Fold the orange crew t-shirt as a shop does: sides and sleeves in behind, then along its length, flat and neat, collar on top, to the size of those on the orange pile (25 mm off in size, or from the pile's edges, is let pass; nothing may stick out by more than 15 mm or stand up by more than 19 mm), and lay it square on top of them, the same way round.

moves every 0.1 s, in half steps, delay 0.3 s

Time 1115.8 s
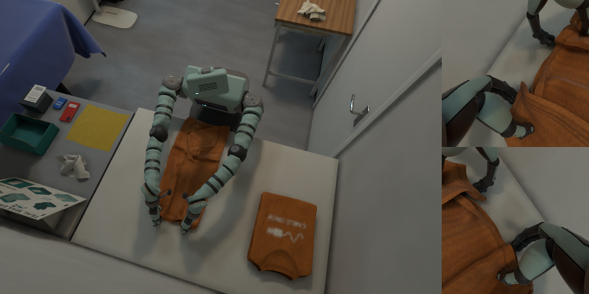C566 R427828298500600506496506400046t513510604i518568605m503568605e425788392 L463828288503600504551496586046t513490604i518431606m504431606e522780363

Rm500501500 L501504505
Lm500500499
R499502509
Li500499501
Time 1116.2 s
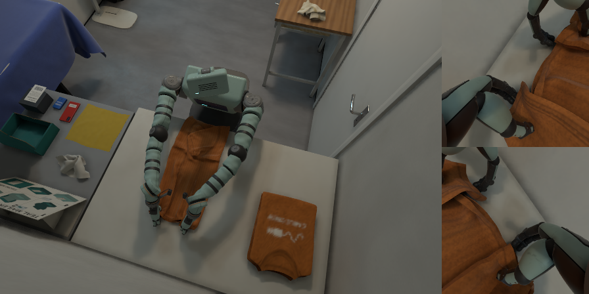C566 R427828298500600506496506400046t513510604i518568605m503569605e425788392 L463828288503600504551496586045t513490604i518432605m504431605e522780363

hold
Ri500500501 L502502504500500500500m500500501
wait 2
Rt500502500i500498500m500499500 L504504505t501499501i500501500m500502500
Rt500505500i500495500m500495500 Lt500495500i500505500m500505500
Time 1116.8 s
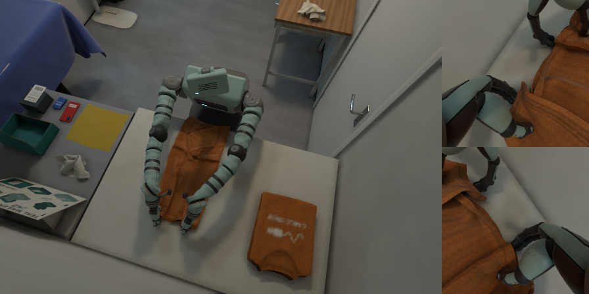C566 R427828298500600506496506400046t513510604i518569605m503569605e425788392 L463828288503600504551495586045t512489604i518432606m504431605e522780364

R500502512 L505504507
R499502513t500505500m500495500 Li500505500m500505500
R499502513t500504500i500494500m500495500 L503504506t500496500i500506500m500505500
R500502512t500504500i500494500m500495500 L505504507t500496500i500506500m500505500
